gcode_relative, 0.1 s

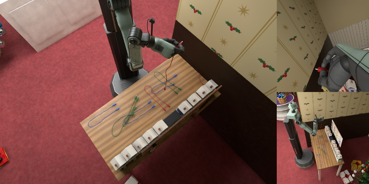R 470 235 678, -19 85 -48, 97 24 3, 0, tips 20 43 129, 25 69 132, 8 54 76, -13 51 67. Base. Camera 989 -142 1485, -37 8 -92, 31 95 -4

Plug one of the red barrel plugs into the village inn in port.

G91 G1 X4.7 Y3.4 Z22.4 A3.5 B2.1 C-1.9 S0.0
